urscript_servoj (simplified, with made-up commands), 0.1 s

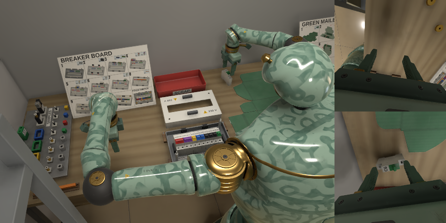R joints 96 25 -100 47 -113 95 -90, 650 -264 882, 0 0 -100, -99 12 0, 64. L joints 98 74 -88 100 125 -110 -46, 467 432 951, 0 0 -100, 95 -31 0, 64. Torso joints 282. Base. Camera -158 508 1761, 60 -30 -74, -49 -87 -5
right: servoj([1.6841, 0.4329, -1.7403, 0.8280, -1.9779, 1.6666, -1.5651])
right: rq_move(106)
left: servoj([1.7102, 1.2892, -1.5346, 1.7479, 2.1881, -1.9242, -0.8017])
left: rq_move(106)
set_torso([0.282])
set_base([0.000, 0.000, 0.0000])

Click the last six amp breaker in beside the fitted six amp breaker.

right: servoj([1.6525, 0.4250, -1.7356, 0.8115, -1.9774, 1.6335, -1.5571])
left: servoj([1.7106, 1.2887, -1.5344, 1.7467, 2.1886, -1.9249, -0.8020])
set_base([0.000, 0.000, -0.0003])
